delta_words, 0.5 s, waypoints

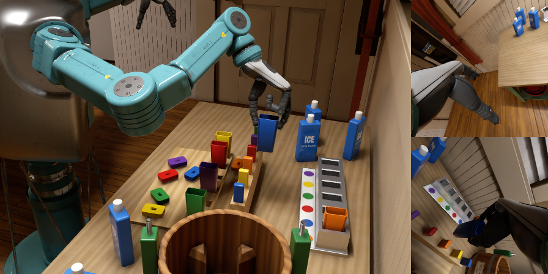R 142 403 810, -9 95 -29, 97 1 -26, 23, tips 15 20 124, 16 72 126, 6 44 63. L -166 324 1383, 0 100 0, -96 0 -27, 96, tips 15 12 123, 21 -106 124, 4 -106 125. Base. Camera 628, 0 48 88, 100 0 0

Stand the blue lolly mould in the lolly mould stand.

R right 106 down 17 near 72 tipright 1 close 15t501515497i502485497m500500500 L up 1 B500500500
